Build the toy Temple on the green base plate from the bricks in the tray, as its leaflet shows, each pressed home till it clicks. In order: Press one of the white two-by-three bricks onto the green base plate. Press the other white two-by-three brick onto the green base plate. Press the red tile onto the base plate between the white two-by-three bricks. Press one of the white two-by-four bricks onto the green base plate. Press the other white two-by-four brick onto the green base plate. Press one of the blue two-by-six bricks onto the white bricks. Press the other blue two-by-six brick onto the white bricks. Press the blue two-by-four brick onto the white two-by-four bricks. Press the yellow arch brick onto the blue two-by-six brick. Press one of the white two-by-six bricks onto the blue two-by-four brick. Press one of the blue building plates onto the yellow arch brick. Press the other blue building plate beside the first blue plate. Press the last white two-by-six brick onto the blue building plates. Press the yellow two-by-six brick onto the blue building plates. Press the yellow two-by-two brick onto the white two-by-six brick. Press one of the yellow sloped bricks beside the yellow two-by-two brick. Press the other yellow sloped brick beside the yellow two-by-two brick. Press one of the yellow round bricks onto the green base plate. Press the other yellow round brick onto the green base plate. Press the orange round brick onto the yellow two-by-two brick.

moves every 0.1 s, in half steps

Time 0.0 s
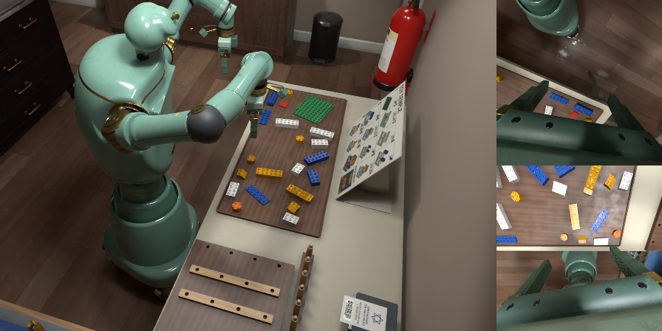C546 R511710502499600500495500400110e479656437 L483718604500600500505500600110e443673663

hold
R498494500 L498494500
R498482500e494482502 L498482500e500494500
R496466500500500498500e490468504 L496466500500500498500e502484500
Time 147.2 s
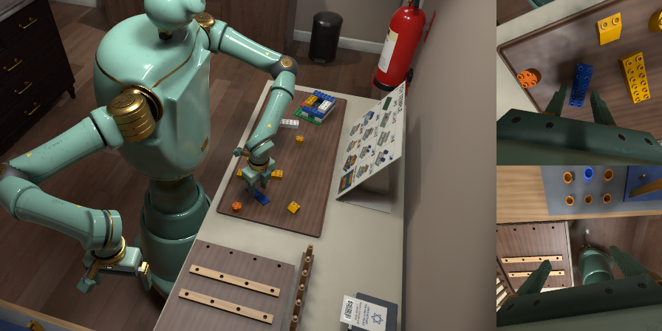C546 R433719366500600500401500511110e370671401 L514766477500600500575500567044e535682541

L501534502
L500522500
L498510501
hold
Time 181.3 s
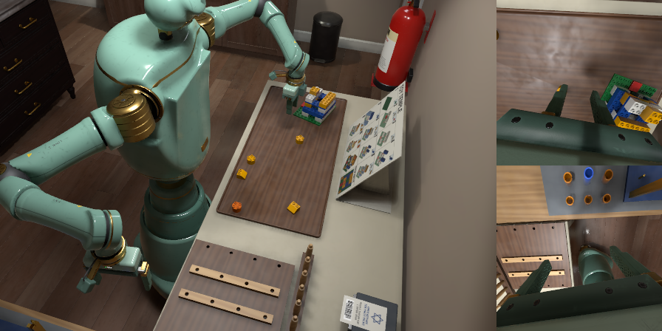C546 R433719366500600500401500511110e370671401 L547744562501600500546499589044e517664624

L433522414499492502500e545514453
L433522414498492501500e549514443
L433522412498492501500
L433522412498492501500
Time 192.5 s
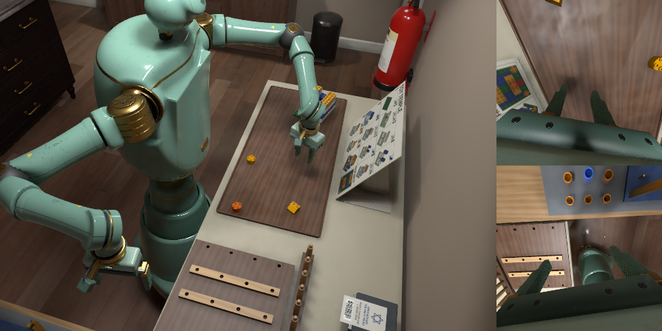C546 R433719366500600500401500511110e370671401 L555752502499600501426499568044e542668570

L472518396498504499500
L474518395498504499500
L474516395500504500500
L474516397499504498500
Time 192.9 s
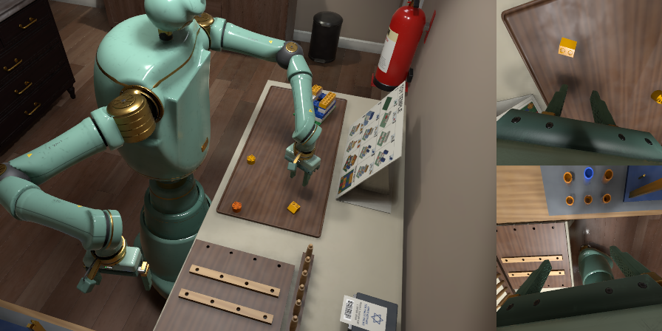C546 R433719366500600500401500511110e370671401 L548756478499600501428499570044e539673548

L476518405498504499500
L480520418498504499500
L487522445
L494522471499502498500
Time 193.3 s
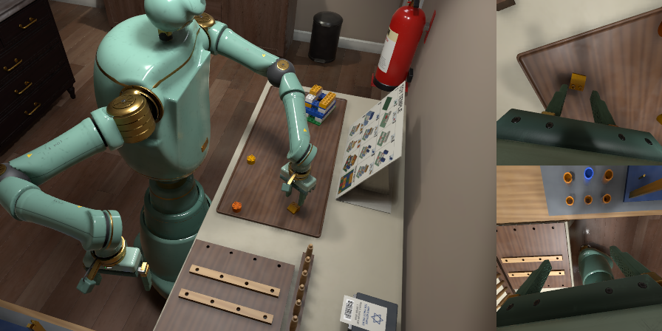C546 R433719366500600500401500511110e370671401 L544760463500600500430499571044e532679530

L499514488
hold
hold
L501498502
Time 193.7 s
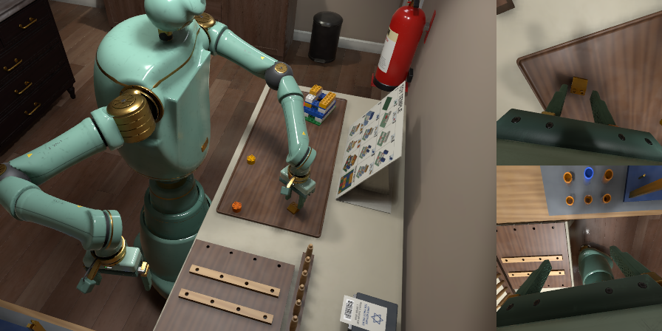C546 R433719366500600500401500511110e370671401 L544762462500600500430500572044e530681528

L501500502
L500506500
L502514499
L502524499
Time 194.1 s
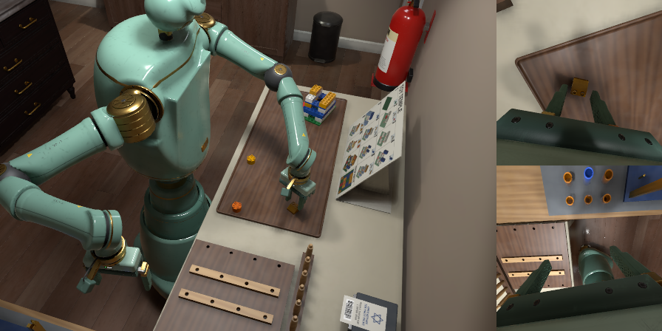C546 R433719366500600500401500511110e370671401 L544764462500600500430500572044e530682528

L501530502
L501526502
L498518501
hold
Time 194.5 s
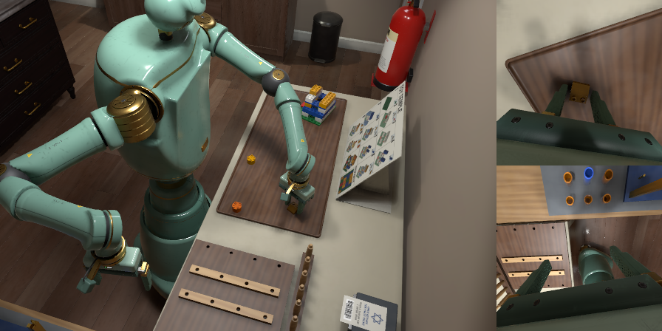C546 R433719366500600500401500511110e370671401 L544769462500600500430500572044e528685527

L500502500
hold
L500500500500500500460
L501498502500500500460
L499498502500500500461
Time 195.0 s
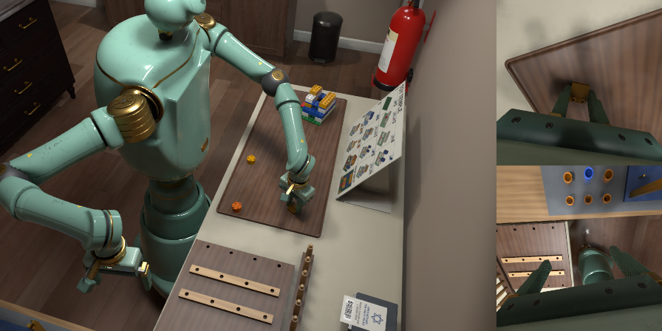C546 R433719366500600500401500511110e370671401 L544769462500600500430500572031e528686527

hold
L501494504
L503482510
L505472528e526470534
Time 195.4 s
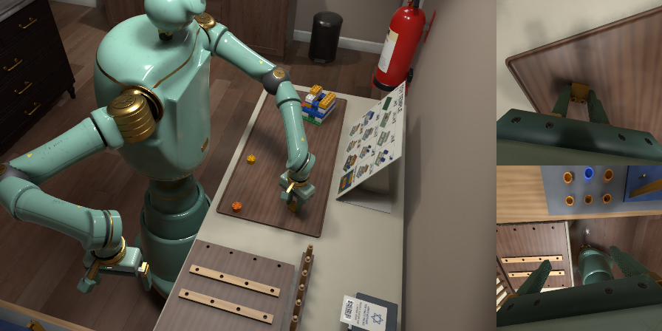C546 R433719366500600501401500511110e370671401 L545767463500600500430500572031e529684528

L511466555500498500500e540462557
L515466579501496502500e544462579
L519468592501494502500e540462593
L521468600501494502500
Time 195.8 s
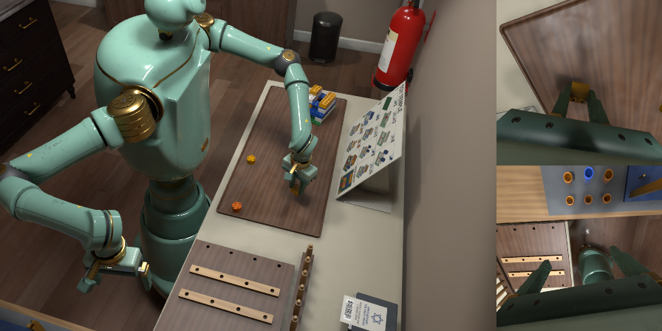C546 R433719366500600501401500511110e370671401 L548760478501600499428501570031e538676545

L520468604501496502500
L520470604501496502500
L522470604502494501500
L522470604
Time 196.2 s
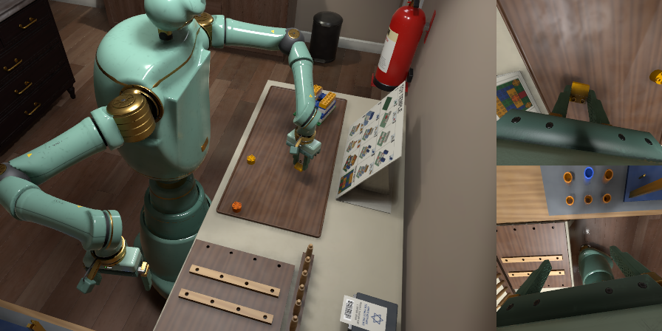C546 R433719366500600501401500511110e370671401 L553753501501600499426501567031e542669567

L520470604501496502500
L520470604501494502500
L520472604
L522474604502496501500
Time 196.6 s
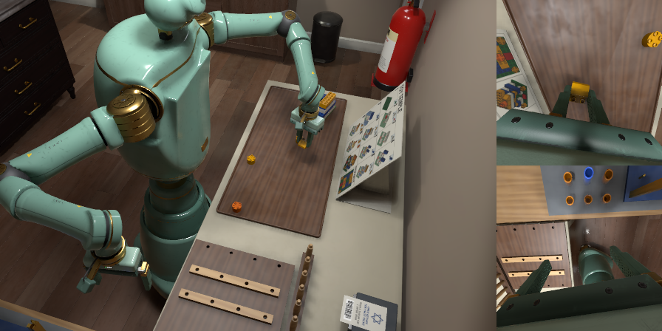C546 R433719366500600501401500511110e370671401 L557747523500600499424501565031e539664588

L522476604502494501500
L520480606
L521482608500496500500
L520484606500494500500
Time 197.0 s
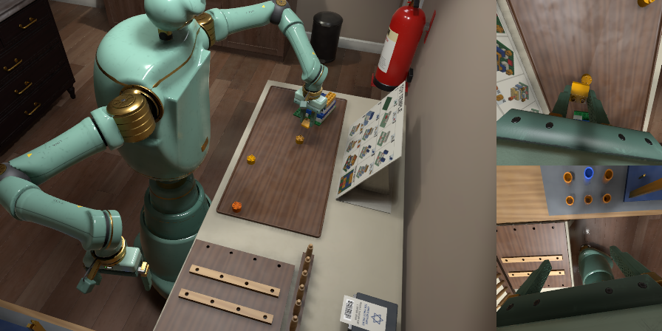C546 R433719366500600501401500511110e370671401 L562742546500600499422501562031e531661607

L520484604501494502500
L522484604502496501500
L522484606502496499500
L520484604500496500500
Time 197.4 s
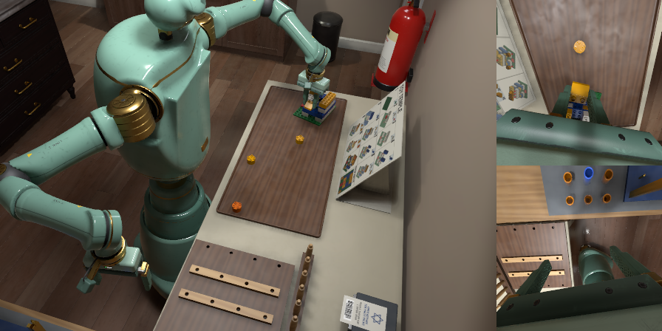C546 R433719366500600501401500511110e370671401 L567739569500600499420500559031e520661620

L520484604500494500500
L519496594
L516516581502496501500
L510528553
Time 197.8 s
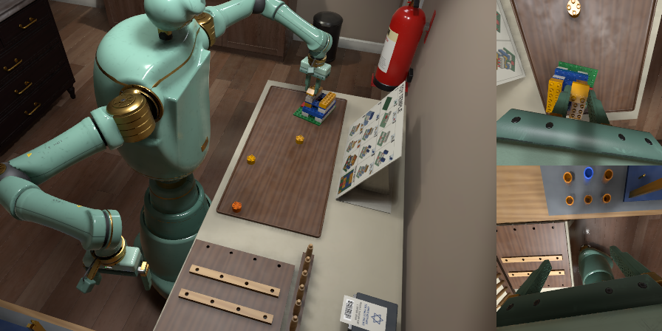C546 R433719366500600500401500511110e370671401 L571739590500600499418500557031e513662627

L506532523
L501526504
hold
hold
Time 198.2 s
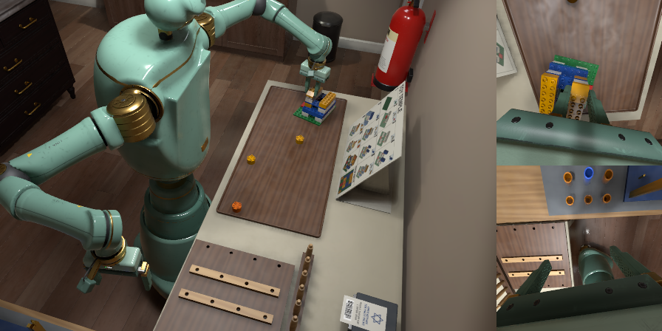C546 R433719366500600500401500511110e370671401 L572744593500600500417500556031e513664627

hold
L500500500
L501502502
L500504508499500498500
L501506510
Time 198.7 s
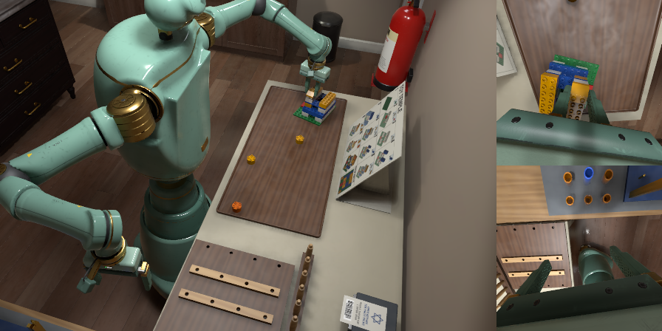C546 R433719366500600500401500511110e370671401 L572744593500600500417500556031e513664627

L502506506
L501504504
L501504502
L500504500
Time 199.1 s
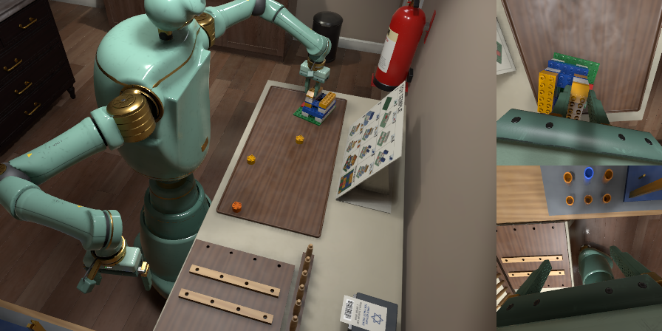C546 R433719366500600500401500511110e370671401 L573745594501600500417501556031e512665627

hold
L500502500
L500504500
L500508500e505494497
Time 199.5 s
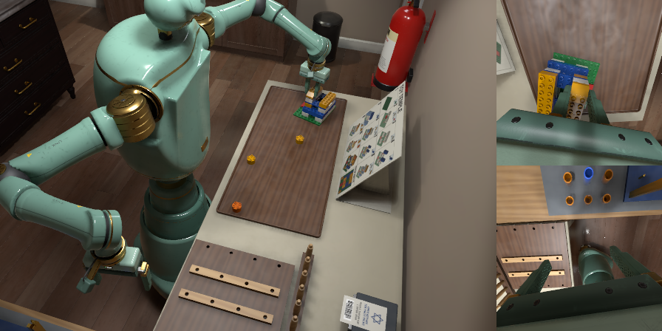C546 R433719366500600500401500511110e370671401 L573746594501600500417501556031e513665627

L500512500
L498514501
L498516501
L498514501
hold
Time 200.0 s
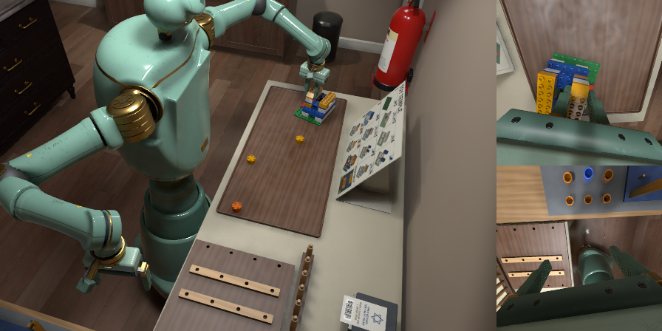C546 R433719366501600501401500511110e370671401 L573747594501600500417501556031e513664627

L500510500
L500504500
L498502501
hold
hold
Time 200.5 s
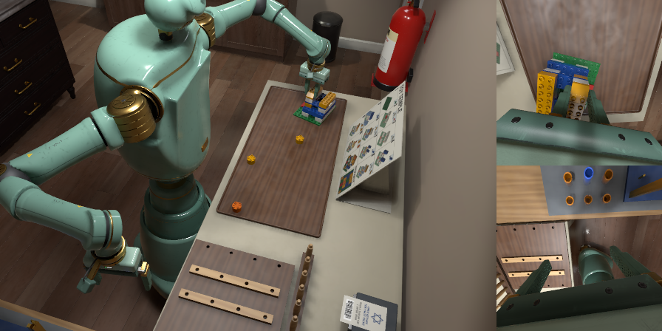C546 R433719366500600500401500511110e370671401 L573747594501600500417501556031e513664627

L500500500500500500513
hold
hold
hold
hold
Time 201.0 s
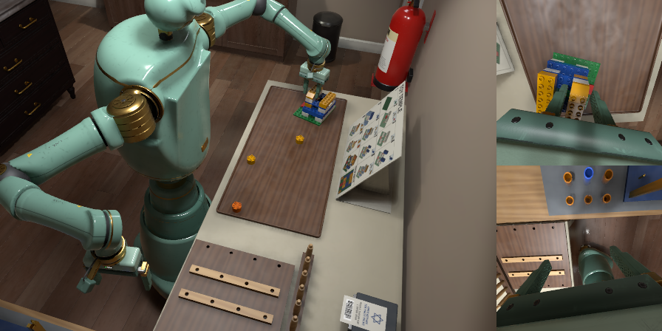C546 R433719366500600500401500511110e370671401 L573747594501600500417501556044e513664627

L498488501
L498474499
L497458490497498503500
L492450477495494503500
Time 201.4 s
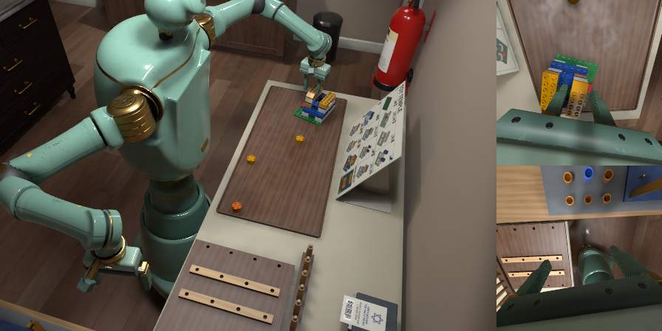C546 R433719366500600500401500511110e370671401 L572740593500600498417501555044e512663627

L483470446493488504500
L474498420489484507500
L471520406488484508500
L471534408488484508500
